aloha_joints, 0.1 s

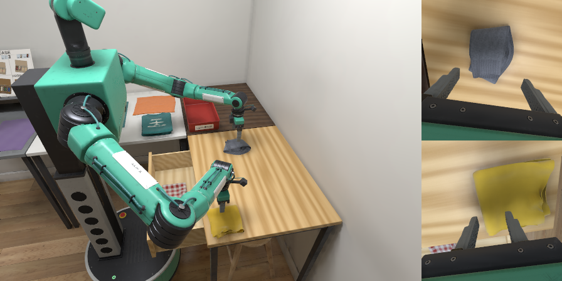R joints 65 49 -97 104 67 -70 59, 512 -251 859, 0 -1 -100, 2 -100 1, 47. L joints 55 23 -58 73 54 -95 38, 683 172 921, -1 1 -100, -2 -100 -1, 110. Torso joints 764. Base. Camera 369 -907 1739, 12 78 -62, 99 -16 -1
[0.954, 0.401, -1.006, 1.267, 0.947, -1.656, 0.658, 1.00, 1.131, 0.854, -1.684, 1.811, 1.161, -1.227, 1.025, 0.43, 0.764, 0.000, 0.000, 0.000]

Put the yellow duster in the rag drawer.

[0.954, 0.401, -1.005, 1.268, 0.947, -1.657, 0.658, 1.00, 1.118, 0.848, -1.686, 1.798, 1.154, -1.217, 1.031, 0.43, 0.764, 0.000, 0.000, 0.000]
